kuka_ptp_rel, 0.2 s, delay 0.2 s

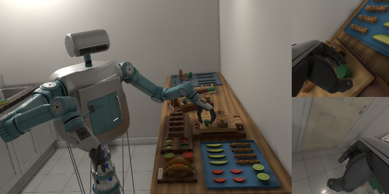R joints 79 63 -58 95 -115 76 -134, 563 -375 276, 3 16 -99, 97 -25 -1, 29, tips 15 17 124, 15 77 125, 6 43 74. L joints 17 44 -4 108 24 -84 39, 486 426 92, 0 0 -100, -90 -44 0, 36, tips 15 -21 125, 24 -73 126, 7 -73 126. Torso joints 368. Base. Camera 1216 -787 734, -67 68 -31, 73 67 -11

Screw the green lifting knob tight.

R: PTP_REL {A1 0.03, A2 0.08, A3 0.02, A4 0.29, A5 -0.03, A6 0.11, A7 0.19}
R: GRIP(28.2)
L: PTP_REL {A1 3.65, A2 -3.86, A3 -1.47, A4 -3.49, A5 -7.05, A6 -7.07, A7 7.92}
L: GRIP(36.6)
